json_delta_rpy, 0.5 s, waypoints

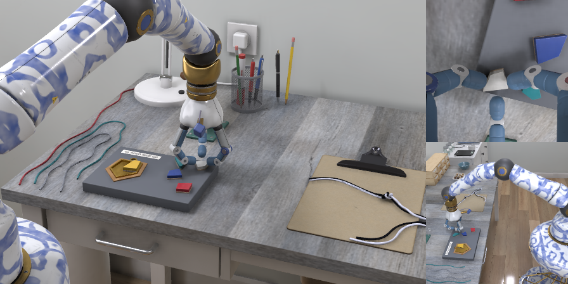R 649 -135 788, 0 0 -100, 25 97 0, 26, tips 0 -22 133, 18 10 133, -18 11 133. Base. Camera -585 -537 1483, 86 26 -45, 30 -95 1

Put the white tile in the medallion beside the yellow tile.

{"arm": {"position": {"x": 0.1, "y": 0.2, "z": -6.9}, "rotation": {"roll": 0.0, "pitch": -0.1, "yaw": -0.1}, "grip": 0.18, "thumb": {"thumb_x": 0.0, "thumb_y": 1.5, "thumb_z": 0.0}, "index": {"index_x": -1.1, "index_y": -0.5, "index_z": 0.0}, "middle": {"middle_x": 1.6, "middle_y": -1.0, "middle_z": 0.0}}, "base": {"forward": 0.1, "left": 0.0, "turn_left": 0.0}}
